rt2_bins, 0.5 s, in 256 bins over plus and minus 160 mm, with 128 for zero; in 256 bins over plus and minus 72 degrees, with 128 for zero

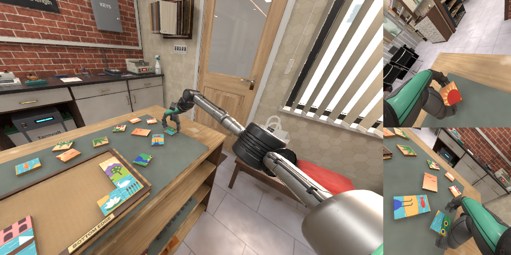R 747 -165 45, -1 1 -100, 82 57 0, 74, tips 15 2 124, 24 91 125, 7 91 125, -10 40 66, -22 39 59. L 524 644 64, -1 0 -100, -8 -100 0, 52, tips 15 -14 124, 24 -81 126, 7 -81 125, -10 -40 60, -21 -40 54. Base. Camera 175 -34 406, 79 -34 -52, -36 -93 7

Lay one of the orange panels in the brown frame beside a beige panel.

0 128 128 128 128 128 128 60 128 128 128 128 128 128 128 128 128 128 128 128 128 128 128 141 59 128 127 128 42 158 128 128 128 128 128 128 128 128 128 127 127 127 128 127 127 128 128 128
